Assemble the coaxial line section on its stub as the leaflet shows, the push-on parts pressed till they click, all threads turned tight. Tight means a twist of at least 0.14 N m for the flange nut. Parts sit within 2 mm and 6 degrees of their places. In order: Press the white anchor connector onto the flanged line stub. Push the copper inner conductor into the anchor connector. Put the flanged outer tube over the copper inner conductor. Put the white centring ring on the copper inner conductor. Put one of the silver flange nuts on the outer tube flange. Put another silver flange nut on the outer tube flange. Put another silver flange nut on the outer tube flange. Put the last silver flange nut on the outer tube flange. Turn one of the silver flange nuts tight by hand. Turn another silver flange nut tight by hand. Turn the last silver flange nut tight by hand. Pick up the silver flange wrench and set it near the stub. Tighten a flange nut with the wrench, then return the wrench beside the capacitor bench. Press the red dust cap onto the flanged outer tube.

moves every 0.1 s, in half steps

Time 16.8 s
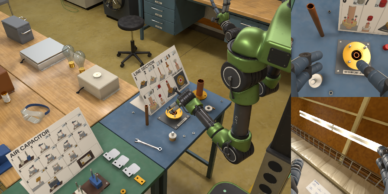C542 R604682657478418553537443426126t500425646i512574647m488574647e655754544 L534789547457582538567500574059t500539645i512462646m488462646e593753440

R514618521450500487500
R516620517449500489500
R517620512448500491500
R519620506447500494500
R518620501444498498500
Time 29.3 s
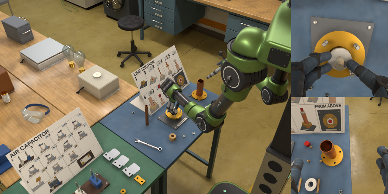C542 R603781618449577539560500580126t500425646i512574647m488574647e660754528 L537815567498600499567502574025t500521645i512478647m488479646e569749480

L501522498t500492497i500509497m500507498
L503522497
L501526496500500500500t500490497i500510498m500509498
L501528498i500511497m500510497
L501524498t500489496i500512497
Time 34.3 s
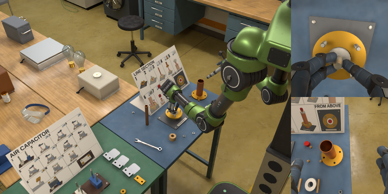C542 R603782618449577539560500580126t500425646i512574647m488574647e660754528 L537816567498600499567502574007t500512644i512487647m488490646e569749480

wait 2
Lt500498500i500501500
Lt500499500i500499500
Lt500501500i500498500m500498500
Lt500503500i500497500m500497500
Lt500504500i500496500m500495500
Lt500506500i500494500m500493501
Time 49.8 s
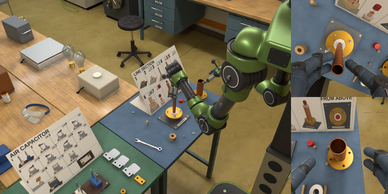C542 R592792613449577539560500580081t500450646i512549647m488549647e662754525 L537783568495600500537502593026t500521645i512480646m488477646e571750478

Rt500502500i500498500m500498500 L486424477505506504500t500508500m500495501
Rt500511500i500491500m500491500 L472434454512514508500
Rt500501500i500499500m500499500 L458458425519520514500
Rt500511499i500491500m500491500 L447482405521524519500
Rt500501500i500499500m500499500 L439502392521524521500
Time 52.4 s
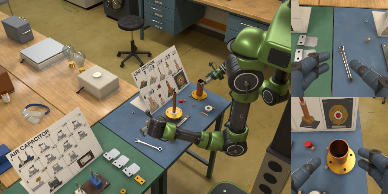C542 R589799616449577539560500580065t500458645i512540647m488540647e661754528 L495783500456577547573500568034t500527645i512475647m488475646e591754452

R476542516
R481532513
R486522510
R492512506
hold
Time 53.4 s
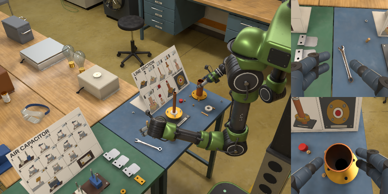C542 R584807619449577539560500580056t500463645i512536647m488536647e659755533 L495783500456577547573500568034t500527645i512475647m488475646e592754452

Rt500505500i500495500m500495500
Rt500505500i500495500m500495500
Rt500505500i500495500m500495500
Rt500505500i500494500m500495500
Rt500505500i500494500m500494500
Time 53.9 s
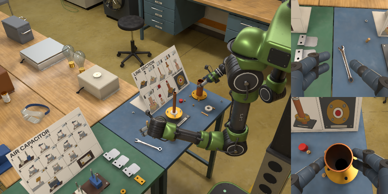C542 R584807619449577539560500580041t500470646i512529647m488529647e659755533 L495783500456577547573500568034t500527645i512475647m488475646e591754452

Rt500505500i500494500m500494500
Rt500499500i500499500m500494500
Rt500501499i500498499m500499499
Rt500512496i500491497m500492497
Rt500522493i500483495m500485495
Rt500528489i500478493m500480493
hold
Rt500526490
Rm500480494
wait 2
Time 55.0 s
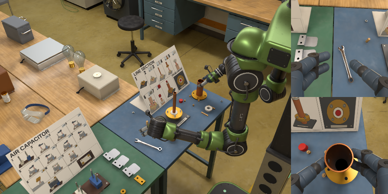C542 R584807619449577539560500580035t500473644i512526646m488525646e659755533 L495783500456577547573500568034t500527645i512475647m488475646e592754452

R502484499
R502468499
R497444495500498500500
R493424489500496500500
R478408468501490498500
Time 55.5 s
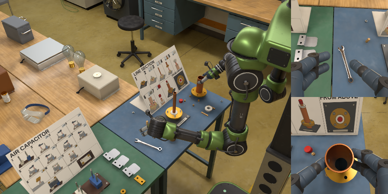C542 R583797618449577538559500581035t500474644i512526647m488525646e659755533 L495783500456577547573500568034t500527645i512475647m488475646e592754452

R463402451501484498500
R448404436501480498500
R441410432501478498500
R440414429502480499500
R440414429502482501500
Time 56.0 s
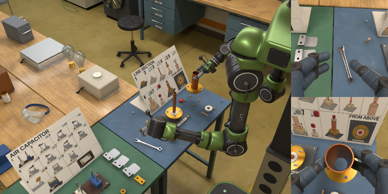C542 R571778604446578531547498588035t500474644i512526647m488525646e659755534 L495783500456577547573500568034t500527645i512475647m488475646e592754452

R440414429499482502500
R440414428499482502500
R441416426500480500500
R442418424502480499500
R440420423502480499500
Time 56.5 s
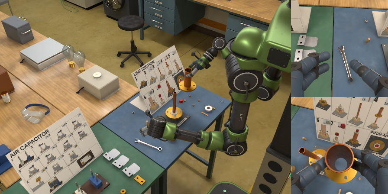C542 R557760587443578523534497594035t500474644i512526647m488525646e654754539 L495783500456577547573500568034t500527645i512475647m488475646e592754452

R438422423500482500500
R433426423499484504500
R431434425498486506500
R434456430496488507500
R441482438496490507500t500524491i500478492m500479493
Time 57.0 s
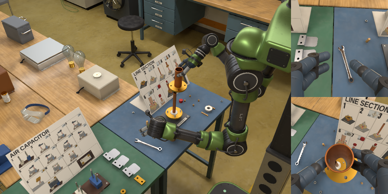C542 R541747571439577516523498597035t500474644i512526647m488525646e642753544 L495783500456577547573500568034t500527645i512475647m488475646e592754452

R464518460496494505500
R485546481
R501570496
R506584500
R508592500
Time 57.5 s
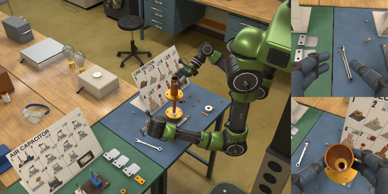C542 R537761567437577514521500598035t500474644i512526646m488525646e645753541 L495783500456577547573500568034t500527645i512475647m488475646e592754452

R506594500
R504592499
R504588499
R504574499
R505558497
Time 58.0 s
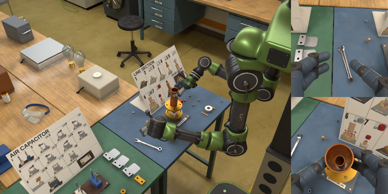C542 R537782567437577514521500598035t500474644i512526646m488525646e652754538 L495783500456577547573500568034t500527645i512475647m488475646e592754452

R505542497
R505534497
R504520499
hold
hold
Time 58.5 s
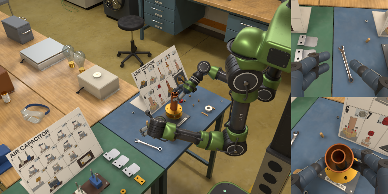C542 R537788567437576514521500598035t500474644i512526646m488525646e653754538 L495783500456577547573500568034t500527645i512475647m488475646e592754452

hold
hold
hold
hold
hold
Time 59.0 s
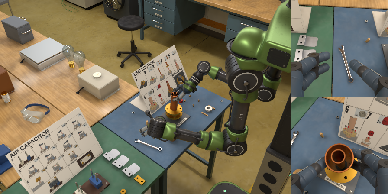C542 R537788567437577514521500598035t500474644i512526646m488525646e653754538 L495783500456577547573500568034t500527645i512475647m488475646e592754452

R504494499
hold
hold
R504494499501500498500
R504494499501500496500
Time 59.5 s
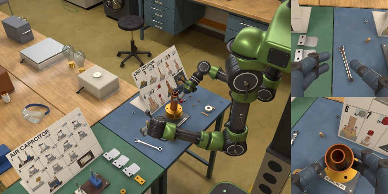C542 R537788567438577514521499598035t500474644i512526646m488525646e653754538 L495783500456577547573500568034t500527645i512475647m488475646e592754452

hold
hold
hold
hold
R505494497501500498500
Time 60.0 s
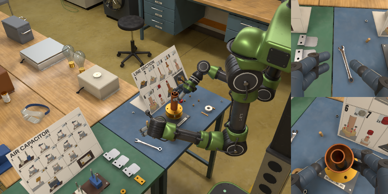C542 R537788567439578514521499598035t500474644i512526646m488525646e652754538 L495783500456577547573500568034t500527645i512475647m488475646e592754452

R505498497
R502502499
R502508499
R502508499
R504508499
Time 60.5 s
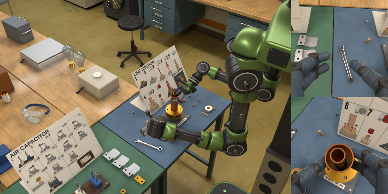C542 R537790567440578514521498598035t500474644i512526646m488525646e652754538 L495783500456577547573500568034t500527645i512475647m488475646e592754452

R504508499
hold
hold
hold
R505500497
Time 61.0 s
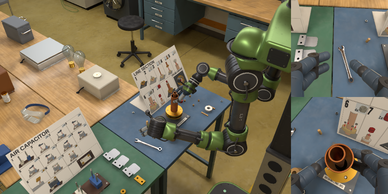C542 R537792567439578514521498598035t500474644i512526646m488525646e652754538 L495783500456577547573500568034t500527645i512475647m488475646e592754452

R505506497
R505512497
R502512499
hold
R502498499
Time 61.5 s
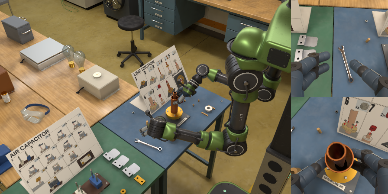C542 R537794567439578514521498598035t500474644i512526646m488525646e652754538 L495783500456577547573500568034t500527645i512475647m488475646e592754452

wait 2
R502502499t500512497i500488497m500489497
Rt500499500i500499500m500499500
Rt500499500i500501500m500501500
Rt500498500i500503500m500503500
R502500499t500497500i500503500m500504500
Rt500492500i500508500m500509500
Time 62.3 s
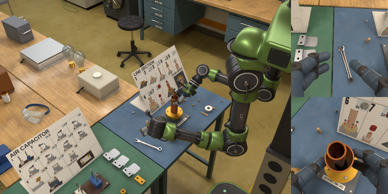C542 R537795567439578514521498598043t500470645i512530647m488529647e652754538 L495783500456577547573500568034t500527645i512475647m488475646e592754452

Rt500489501i500510500m500511500
Rt500492501
Ri500504500
hold
R507490498t500499500
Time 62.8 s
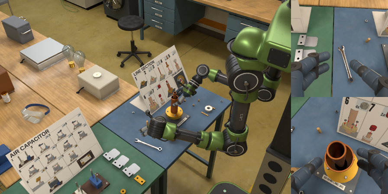C542 R538795567439578514521498598061t500461646i512538647m488539647e653754538 L495783500456577547573500568034t500527645i512475647m488475646e592754452

R514474496
R523456494
R529442494
R535434494502496501500
R539436495506490500500
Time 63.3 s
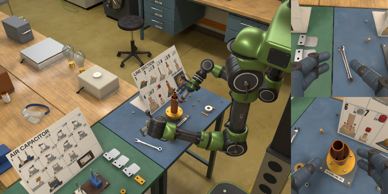C542 R543784566439578514520498598062t500460646i512538647m488539647e656755536 L495783500456577547573500568034t500527645i512475647m488475646e592754452

R540454500519476499500
R540480506535460500500
R541504510548444500500
R540520512552434499500
R539528510552428499500
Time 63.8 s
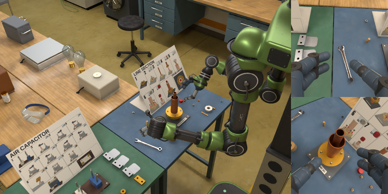C542 R552782568433573514483468593062t500460646i512538647m488539647e659755535 L495783500456577547573500568034t500527645i512475647m488475646e591754452

R539532508550426501500
R541534508548424502500
R543534511546424501500
R543536511546424501500
R544536513546424501500
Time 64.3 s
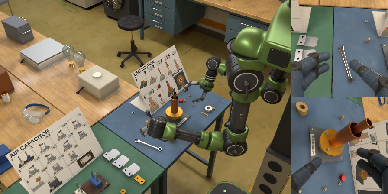C542 R561790570428569498440439551062t500460646i512538647m488539647e661755533 L495783500456577547573500568034t500527645i512475647m488475646e591754452

R545538516546424501500
R546536520546424499500
R548538521545422497500
R548536521544422494500
R548536521543422490500
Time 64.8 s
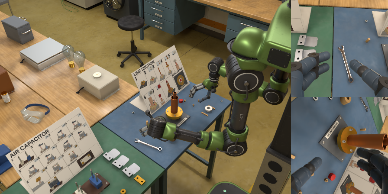C542 R571798575435574481427433486062t500460646i512538647m488539647e663754531 L495783500456577547573500568034t500527645i512475647m488475646e591754452

R546534520541422487500
R543532517540422485500
R541532517541422483500
R539530516539422483500
R540530514538422484500
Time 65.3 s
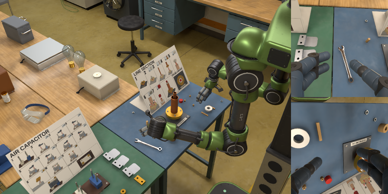C542 R581806579460588473448454428062t500460646i512538647m488539647e664754531 L495783500456577547573500568034t500527645i512475647m488475646e591754452

R538528512536420484500
R538530512536420484500
R536530511536420484500
R536530511536422484500
R532530512536424484500
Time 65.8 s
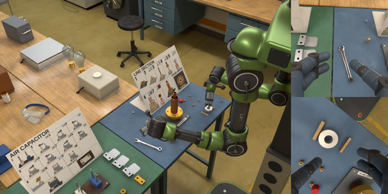C542 R589813582487598482500482402062t500460646i512538647m488539647e668754528 L495783500456577547573500568034t500527645i512475647m488475646e591754452

R530530511536426484500
R524532511531438487500
R517536507524452490500
R511530503514470494500
hold
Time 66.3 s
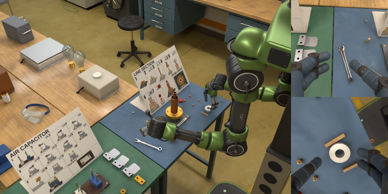C542 R594821584500600499538499408062t500460646i512538647m488539647e674753526 L495783500456577547573500568034t500527645i512475647m488475646e591754452

hold
R500500500
hold
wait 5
R501512498502500501500
R501524498
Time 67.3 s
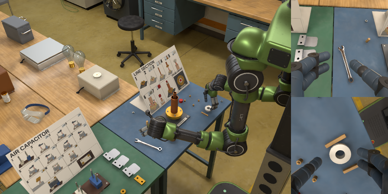C542 R593822584500600500539500408062t500460646i512538647m488539647e674753526 L495783500456577547573500568034t500527645i512475647m488475646e591754452

R501530496
R501530498
R501526498
R502522499
R502512499
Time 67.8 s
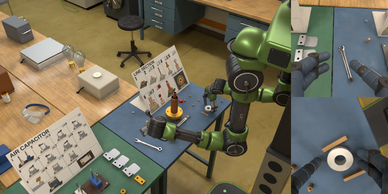C542 R593828584500600500539500408062t500460646i512538647m488539647e673753526 L495783500456577547573500568034t500527645i512475647m488475646e591754452

hold
hold
Rt500504500i500496500m500496500
Rt500505500i500495500m500495500
Rt500505500i500495500m500495500
Rt500505500i500495500m500495500
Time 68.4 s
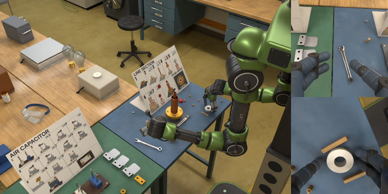C542 R593829584500600500539500408053t500464646i512535647m488535647e673753526 L495783500456577547573500568034t500527645i512475647m488475646e591754452

Rt500505500i500495500m500495500
Rt500505500i500494500m500495500
Rt500505500i500494500m500495500
Rt500505500i500494500m500495500
Rt500502500i500494500m500499500
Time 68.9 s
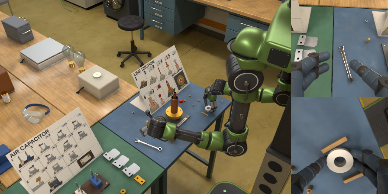C542 R593829584500600500539500408041t500470646i512527647m488529647e673753526 L495783500456577547573500568034t500527645i512475647m488475646e591754452

Rt500503499i500497499m500498499
Rt500509497i500494498m500493498
Rt500515495i500490496m500489497
Rt500516495i500488496m500488497
Rt500515496m500487497
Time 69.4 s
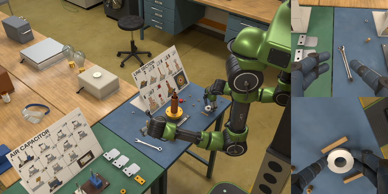C542 R593829584500600500539500408038t500472645i512526646m488529646e673753526 L495783500456577547573500568034t500527645i512475647m488475646e591754452

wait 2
R502486499i500488497
R501468498
R495446496500498500500
R485430493500496500500
R463416485500492500500
